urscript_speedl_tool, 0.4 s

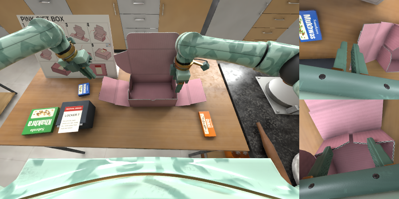R 130 455 348, 0 100 0, 3 0 -100, 68. L -274 423 370, 24 97 0, 97 -24 1, 10. Base. Head 0 60. Camera 1337, 0 87 50, 100 0 0

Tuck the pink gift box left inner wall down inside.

speedl(in_tool([0.000, 0.000, 0.000, 0.00, 0.00, 0.00]), a=5) # right
rq_move(97) # right
speedl(in_tool([-0.004, -0.016, 0.060, -0.09, 0.00, 0.00]), a=5) # left
rq_move(232) # left
set_base([0.000, 0.000, 0.000])
set_head([0.00, 0.00])
